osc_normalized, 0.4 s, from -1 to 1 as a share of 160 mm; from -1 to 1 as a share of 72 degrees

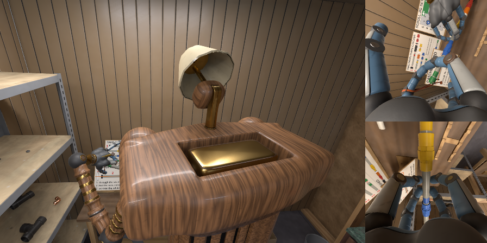R 640 209 230, 4 44 -90, -64 70 32, 30, tips 0 -25 178, 25 0 178, 0 25 178, -24 0 178. L 602 376 432, 67 -57 -48, -72 -64 -26, 0, tips 0 7 163, 121 0 174, 0 -8 162, -121 0 174. Base. Camera -453 298 1127, 86 -33 -39, -33 -94 5

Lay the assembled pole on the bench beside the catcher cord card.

[0.013, 0.145, -0.301, -0.090, 0.016, 0.004, 0.84, 0.000, 0.000, 0.000, 0.000, 0.000, 0.000, 0.000, 0.000, 0.000, 0.000, 0.000, 0.000, 0.046, 0.298, -0.444, 0.019, 0.012, 0.072, 1.00, 0.000, 0.000, 0.000, 0.000, 0.000, 0.000, 0.000, 0.000, 0.000, 0.000, 0.000, 0.000, 0.000, 0.000, 0.000]
